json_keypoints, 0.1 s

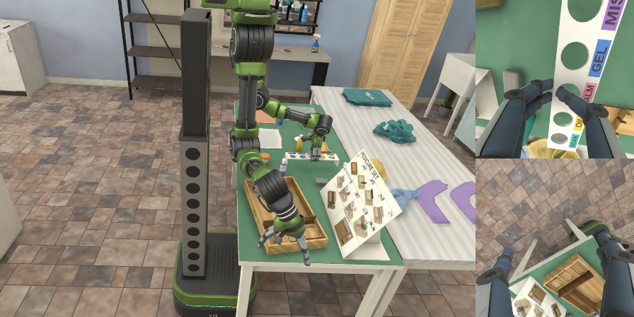R 208 -621 1075, 0 0 -100, -88 47 0, 126, tips 0 -75 146, 12 74 147, -12 74 147. L 489 167 904, 2 -10 -99, -2 99 -10, 0, tips 0 8 144, 12 -8 146, -12 -8 146. Base. Camera 10 -1308 1866, 4 83 -56, 100 -1 7
{"right": {"points": [207.7, -620.8, 1195.5, 272.4, -654.7, 1075.4, 143.2, -586.4, 1075.5], "thumb": [0.0, -74.9, 145.6], "index": [11.5, 73.6, 146.7], "middle": [-11.5, 73.6, 146.7]}, "left": {"points": [486.2, 179.2, 1023.6, 488.4, 177.0, 903.2, 488.9, 157.1, 905.3], "thumb": [0.0, 8.3, 144.3], "index": [11.5, -7.8, 146.4], "middle": [-11.5, -8.0, 146.0]}, "base": [0.0, 0.0, 0.000]}

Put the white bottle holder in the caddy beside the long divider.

{"right": {"points": [208.0, -620.9, 1195.3, 272.7, -654.9, 1075.3, 143.5, -586.6, 1075.3]}, "left": {"points": [502.4, 178.7, 1042.9, 507.8, 175.2, 922.6, 510.3, 155.4, 925.0], "thumb": [0.0, -16.8, 130.1], "index": [11.5, 13.8, 135.1], "middle": [-11.5, 12.9, 135.1]}, "base": [0.1, 0.0, 0.000]}
